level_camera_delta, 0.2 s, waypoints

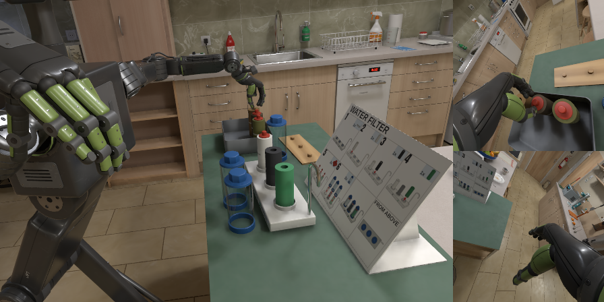R -179 132 310, 0 100 0, 98 0 -19, 96, tips 15 -12 123, 21 106 124, 4 106 125, -13 107 122, -28 104 102. L 91 423 1357, 1 100 -1, -75 0 -66, 26, tips 15 -26 124, 24 -67 125, 7 -66 126, -10 -40 66, -22 -39 59. Base. Camera 595, -4 42 91, 100 9 0

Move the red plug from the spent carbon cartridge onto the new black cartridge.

R500500500 L499515500500500500492t501493498i499504499m499504498r500499498l500500498 B500500500
